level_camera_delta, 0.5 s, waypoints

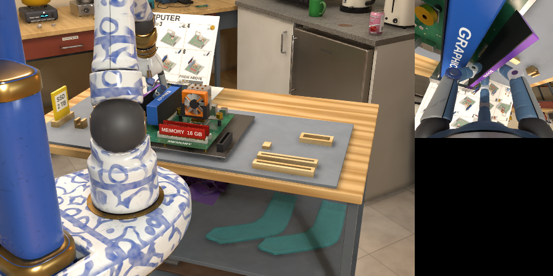R -175 543 1469, 1 94 34, -94 -10 31, 17, tips 0 -12 147, 14 11 149, -15 11 149. Base. Camera 638, -1 43 90, 100 2 0

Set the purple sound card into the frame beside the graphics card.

R500499500497500492503t500499500i502501500m499501500 B500500500
